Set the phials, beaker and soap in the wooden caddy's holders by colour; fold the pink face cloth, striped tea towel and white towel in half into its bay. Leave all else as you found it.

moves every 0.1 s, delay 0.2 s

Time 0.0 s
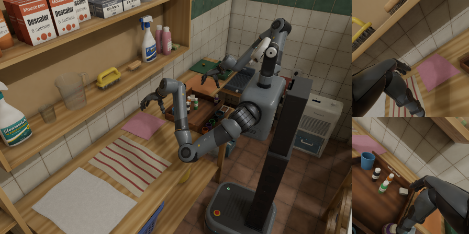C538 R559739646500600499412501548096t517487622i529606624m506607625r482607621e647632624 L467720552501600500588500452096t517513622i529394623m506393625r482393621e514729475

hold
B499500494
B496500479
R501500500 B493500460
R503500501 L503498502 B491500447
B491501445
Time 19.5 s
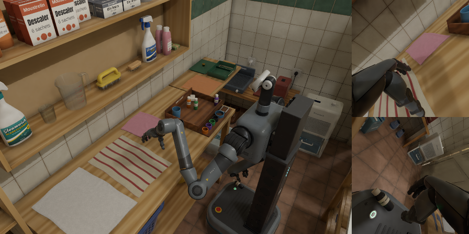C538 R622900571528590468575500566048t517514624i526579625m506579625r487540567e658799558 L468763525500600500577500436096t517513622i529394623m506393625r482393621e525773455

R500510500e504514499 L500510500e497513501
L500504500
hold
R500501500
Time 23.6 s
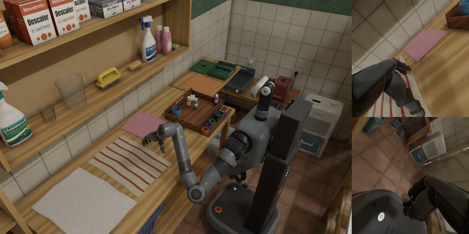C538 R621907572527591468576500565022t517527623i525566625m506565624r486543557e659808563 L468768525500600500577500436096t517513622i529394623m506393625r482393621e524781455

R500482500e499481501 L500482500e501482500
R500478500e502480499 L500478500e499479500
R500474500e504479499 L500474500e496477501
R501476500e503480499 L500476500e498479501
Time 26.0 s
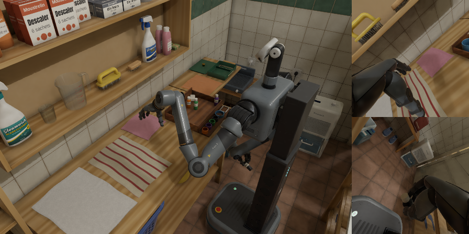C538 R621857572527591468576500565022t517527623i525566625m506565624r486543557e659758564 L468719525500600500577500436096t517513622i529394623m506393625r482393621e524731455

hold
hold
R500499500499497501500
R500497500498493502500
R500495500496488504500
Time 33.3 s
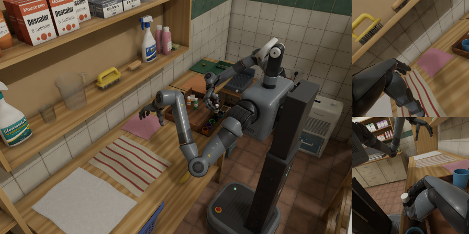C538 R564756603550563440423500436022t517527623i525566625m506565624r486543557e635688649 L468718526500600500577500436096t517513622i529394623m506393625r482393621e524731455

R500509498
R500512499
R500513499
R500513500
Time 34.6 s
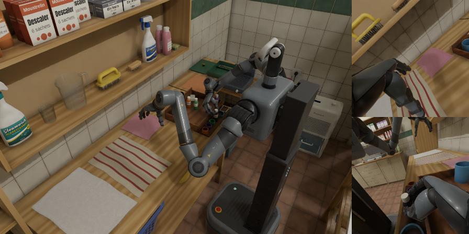C538 R564765602550562439423499436023t517527623i525566625m506565624r486543557e632694648 L468718526500600500577500436096t517513622i529394623m506393625r482393621e524731455

Rt500498500i500502500m500502500
Rt500498500i500502500m500503500
Rt500494500i501507500m500507500r500499502
Rt500494500m500507500r500499505
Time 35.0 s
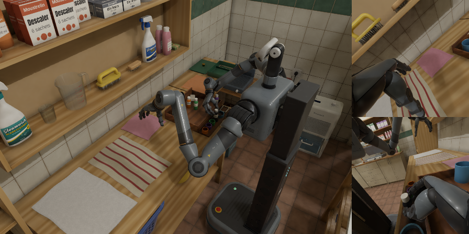C538 R564765602550562439423499436027t517524623i525568625m506567625r486543557e632694648 L468718526500600500577500436096t517513622i529394623m506393625r482393621e524731455

Rr500498506
Rt500499500m500503500r500498506
Rr500499505
hold
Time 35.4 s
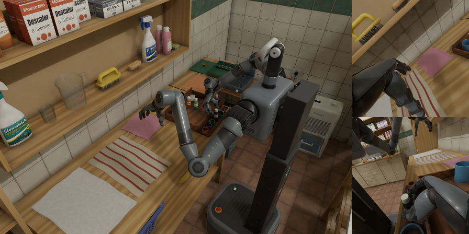C538 R564765602550562439423499436040t517518623i526575625m506574625r487541562e632694648 L468718526500600500577500436096t517513622i529394623m506393625r482393621e524731455

R500499500r500500502
R498495502501499502500
R494490506504499504500i500499500m500499500
R486486514510499509500
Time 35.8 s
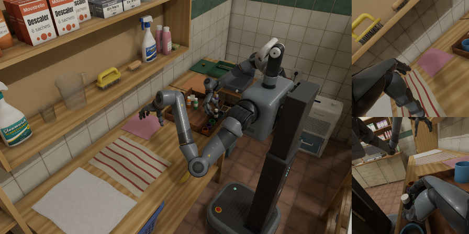C538 R564765602550562439423499436040t517519623i526575625m506575625r487540566e632694648 L468718526500600500577500436096t517513622i529394623m506393625r482393621e524731455

R478483522515498514500
R472483528518497517500
R470484530520497519500
R470485531521497519500
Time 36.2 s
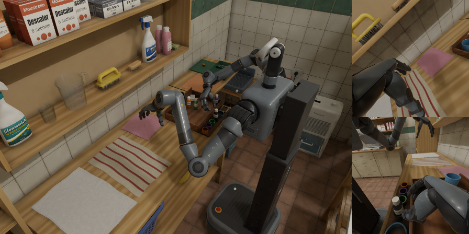C538 R556759610540579453426498433039t517519623i526574625m506574625r487540566e632689649 L468718526500600500577500436096t517513622i529394623m506393625r482393621e524731455

R470485530521497519500
R472487528520498518500
R475488525518498516500
R482491518513498512500
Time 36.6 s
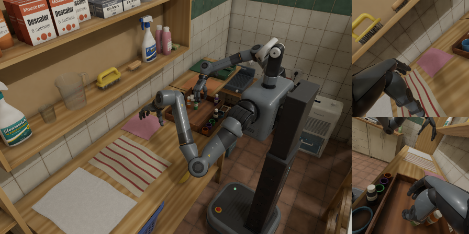C538 R542753624516597482429498429039t517519623i526574625m506574625r487540566e631682649 L468718526500600500577500436096t517513622i529394623m506393625r482393621e524731455

R489495511508499507500
R495498505503500503500
R499499501501500501500
hold
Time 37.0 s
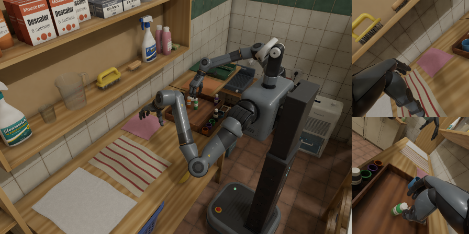C538 R534751632501600500431500428039t517519623i526574625m506574625r487540566e631679649 L468718526500600500577500436096t517513622i529394623m506393625r482393621e524731455

hold
R500506499
R501512499
R501516499
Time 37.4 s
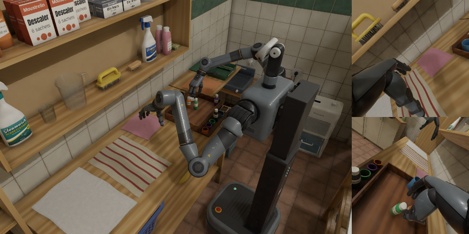C538 R534751632500600500431500428039t517519623i526574625m506574625r487540566e632678649 L468718526500600500577500436096t517513622i529394623m506393625r482393621e524731455

R500518500t500503500i500496500m500497500
R500516500t500508500i499490500m500492500
R500513499t500512500i499487500m500488500
R500507500t500511500i499493499m500488500
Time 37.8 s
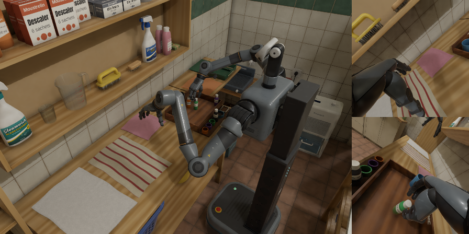C538 R534758632501600500431500428035t517520623i526572625m506573625r487540566e631682649 L468718526500600500577500436096t517513622i529394623m506393625r482393621e524731455

Rt500506500i499494499m500495500
Rt500501500m500497500
Rt500502499m500498499
Rt501507498i500496499m500496498r500501498
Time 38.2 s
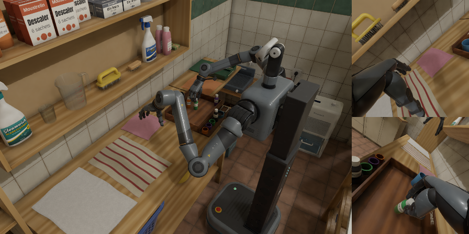C538 R534760632500600500431500428016t517530624i525562625m506562625r487540566e630683649 L468718526500600500577500436096t517513622i529394623m506393625r482393621e524731455

Ri500497499m500497498r500500497
Rt501508498i500496499m500496499
Rr500500497
Rr500500497
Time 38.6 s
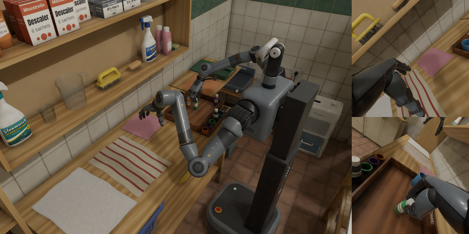C538 R534761632500600500431500428014t517530623i525560625m506561624r487540564e630683649 L468718526500600500577500436096t517513622i529394623m506393625r482393621e524731455

Rr500500497
R500499500
R500493500r500500497
R500484500
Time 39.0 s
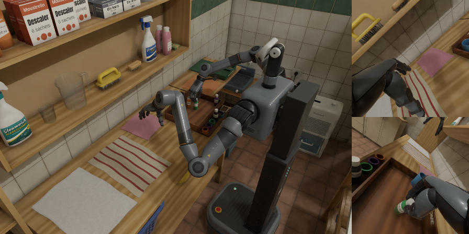C538 R534760632500600500431500428014t517530623i525560625m506561625r487540561e630683649 L468718526500600500577500436096t517513622i529394623m506393625r482393621e524731455

R500471499
R502460497500499500500m500496498r500501499
R508458487500495500500e510477499
R515464474500491500500e511478498
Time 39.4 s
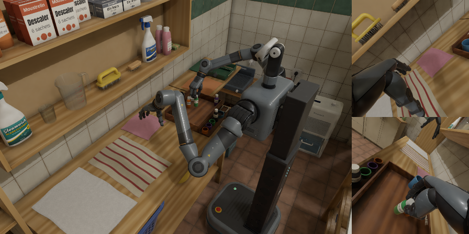C538 R534751632500600500431500428014t517530623i525560625m506561625r487540558e631680649 L468718526500600500577500436096t517513622i529394623m506393625r482393621e524731455

R522478464500487500500i500496499r500502499
R526492457499484500500t500509498i500495499
R527498455499483500500m500495498
R528501454500483499500t501510497i500494498
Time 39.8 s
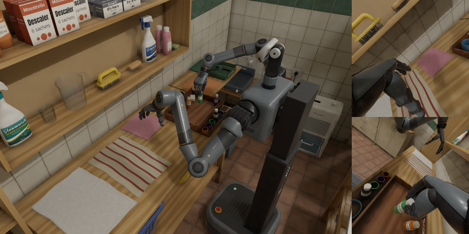C538 R540739622500600501441500420014t517530623i525560625m506561625r487542557e637672648 L468718526500600500577500436096t517513622i529394623m506393625r482393621e523731456

R528503454500484499500
R526507456499484499500
R521520466499487500500
R514530477500492500500
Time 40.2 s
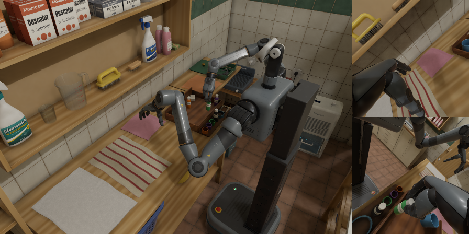C538 R552739601500600500463500407013t516531623i525560625m506561625r486543557e639671648 L468718526500600500577500436096t517513622i529394623m506393625r482393621e523731456

R507527489500496499500t501508498i500496499
R502518496t501509498i500495499
R500509499t501508498i500496499m500496498
Rt501507499
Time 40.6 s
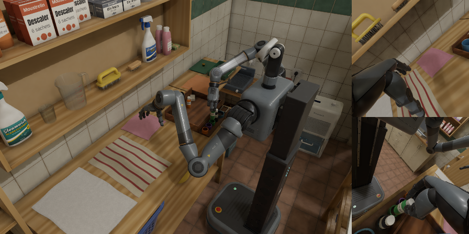C538 R559749590500600500476500403013t517531623i525560625m506561625r486543557e637675649 L468718526500600500577500436096t517513622i529394623m506393625r482393621e523731456

R501500500
hold
Ri500497499m500497499
R501505500499500500500
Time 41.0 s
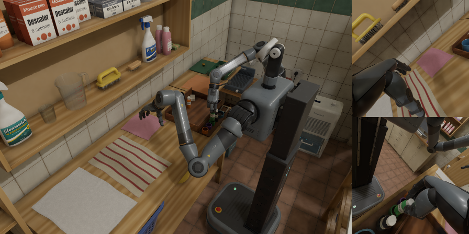C538 R559751590500600500476500403014t517530624i525560625m506561625r486543557e636676649 L468718526500600500577500436096t517513622i529394623m506393625r482393621e523731456

R502510500498500500500
R501514500
R500515500
R500514500
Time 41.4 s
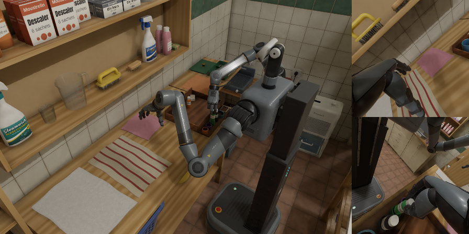C538 R560754590500600498476498403014t517530624i525560625m506561625r486543557e636678649 L468718526500600500577500436096t517513622i529394623m506393625r482393621e523731456

R500512500
hold
hold
R500500500
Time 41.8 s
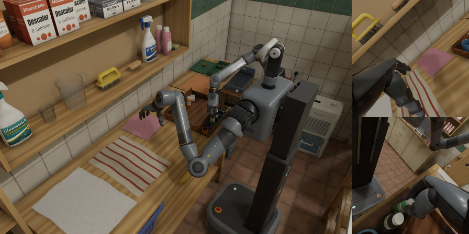C538 R560760590501600498476498403014t517530624i525560625m506561625r486543557e635681649 L468718526500600500577500436096t517513622i529394623m506393625r482393621e523731456

hold
Rt500505499i500497499m500497499
Rt500502500i500499500m500499500
Rt500499500i500501500m500501500
Rt500499500m500501500
Rt500498500i500502500m500502500
Rt500498500i500503500m500503500
Rt500495500i501507500m500506500r500499501
Rt500494500i501509500m500508500r500499505
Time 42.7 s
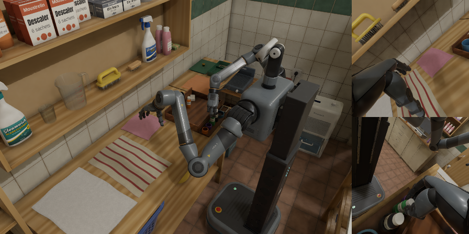C538 R559760590500600498476498403017t516528624i525562625m506563625r486543557e635681649 L468718526500600500577500436096t517513622i529394623m506393625r482393621e523731456

Rr500497507
Rt500498500i500503500r500498507
Rr500499505
hold
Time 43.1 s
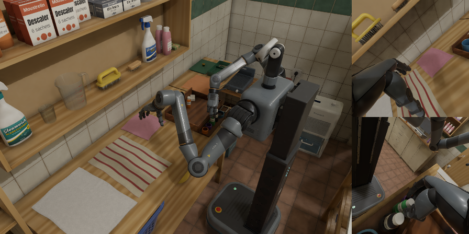C538 R559760590500600498476498403031t516523624i526570625m506570625r487541561e635681649 L468718526500600500577500436096t517513622i529394623m506393625r482393621e523731456

hold
R500495500r500500501
R501487501e501490499
R502476504500501500500
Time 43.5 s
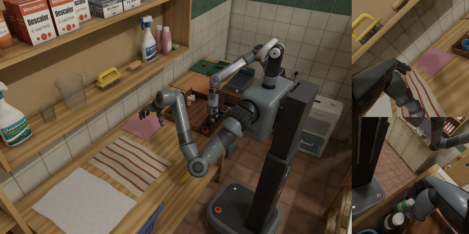C538 R559760590500600498476498403033t516522624i526571625m506571625r487540566e635681649 L468718526500600500577500436096t517513622i529394623m506393625r482393621e523731456

R503469510500503500500t500499500i500501500m500501500
R506474525500507500500t500497500i500503500m500503500
R509482539500511500500
R511492546500513499500
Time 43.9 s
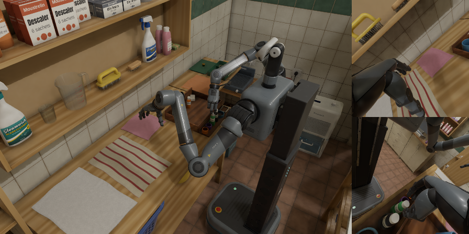C538 R560751592500600499474499403033t516522624i526571625m506572625r487540567e639675649 L468718525500600500577500436096t517513622i529394623m506393625r482393621e524731455

R512497548500513499500
R511500548501513500500
R511500547501513500500
R511501548501514500500
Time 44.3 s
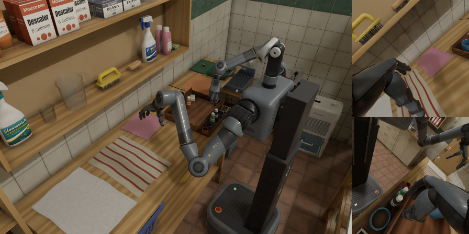C538 R565746611500600498457499410038t516520624i526574625m506574625r487540567e653672647 L468718526500600500577500436096t517513622i529394623m506393625r482393621e524731455

R511501547501513500500
R511504543500512500500
R509507536500510500500
R505510522501507499500
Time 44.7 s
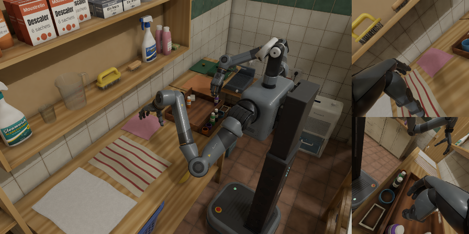C538 R570746632500600499439499421038t516520624i526574625m506574625r487540567e663671644 L468718526500600500577500436096t517513622i529394623m506393625r482393621e524731455

R502510510
R501507503
hold
hold
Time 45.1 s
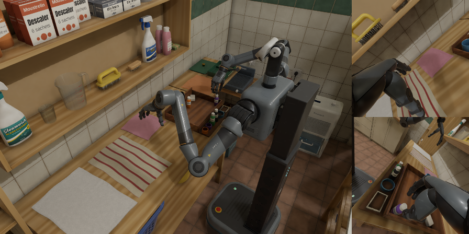C538 R572750643500600500431500428038t516519624i526574625m506574625r487540567e665672644 L468718526500600500577500436096t517513622i529394623m506393625r482393621e524731455

hold
R498505500
R497511499
R499516499
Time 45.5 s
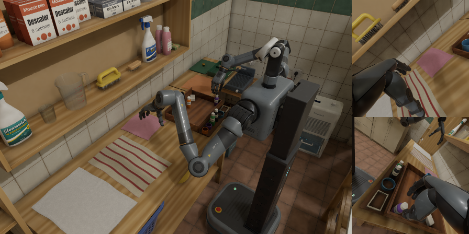C538 R572751643500600500431500428038t516519624i526574625m506574625r487540567e665672644 L468718526500600500577500436096t517513622i529394623m506393625r482393621e524731455

R500518500t501505500i500496500m500496500
R500517500t501511499i499490499m500490499
R500513500t500514499i499487499m500487499
R500507500t500503499i500498499m500498499
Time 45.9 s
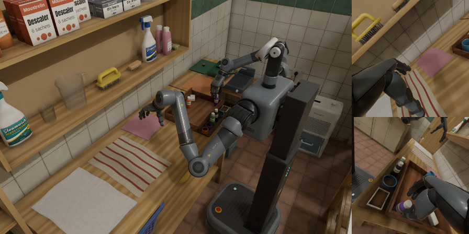C538 R572758643500600500431500428034t517522624i526572625m506572625r487540567e663674645 L468718526500600500577500436096t517513622i529394623m506393625r482393621e524731455

Rt500505499i500498500m500499499r500500498
Rt500497500i500497500m500500501r500500501
Rt500497501i500497501m500501501r500500501
Ri500496500r500500501
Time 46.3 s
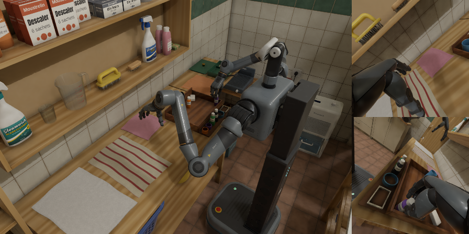C538 R572761643500600500431500428019t517530623i525565624m506566624r487540566e662676645 L468718526500600500577500436096t517513622i529394623m506393625r482393621e524731455

Rt500504500i500499500m500498499r500500499
Rt501510498i500498499m500495498r500500497
Rt501512497i500497499m500493498
Rt501506499i500497499m500497500r500500497
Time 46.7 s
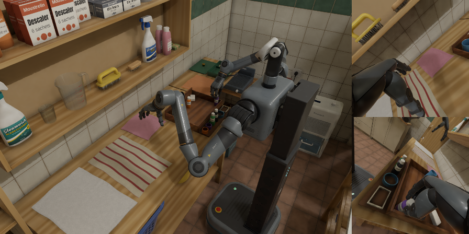C538 R572761643500600500431500428017t517529624i525561625m506565624r487540566e662676645 L468718526500600500577500436096t517513622i529394623m506393625r482393621e524731455

Ri500496499m500497499r500500497
R500499500r500500497
R500494500t500506499i500495499m500496499r500500497
R500487500t500507498r500500497
